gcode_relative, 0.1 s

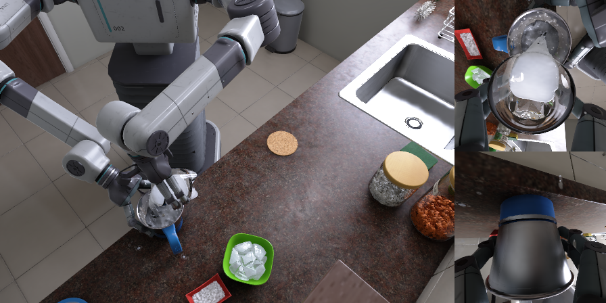R 680 116 56, 34 78 -53, -92 40 1, 94, tips 0 -59 145, 12 51 147, -12 54 147. L 665 162 161, 2 27 -96, -88 -45 -15, 74, tips 0 47 145, 12 -43 147, -12 -44 147. Camera 1037 294 836, -58 -1 -81, -1 100 0

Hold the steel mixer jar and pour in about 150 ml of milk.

T1 G91 G1 X0.0 Y-0.4 Z0.2 A0.0 B0.0 C0.0 S79.3
T2 G91 G1 X0.4 Y-0.7 Z-0.7 A1.0 B0.5 C0.0 S59.1
